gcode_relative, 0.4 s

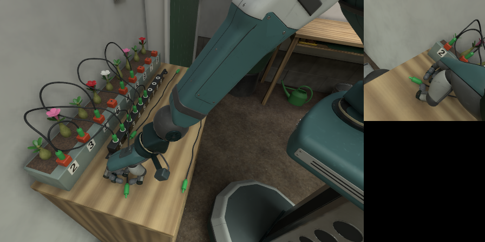R 356 533 854, -12 10 -99, 68 73 0, 6, tips 18 32 107, 18 62 108, 6 43 74. Base. Camera 112 580 1335, 50 -47 -72, -64 -77 6

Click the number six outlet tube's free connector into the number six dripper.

G91 G1 X-0.8 Y0.0 Z-6.1 A0.0 B0.0 C0.0 S4.7
M100 (thumb) 0.0 2.0 0.0
M100 (index) 0.5 -2.4 0.0
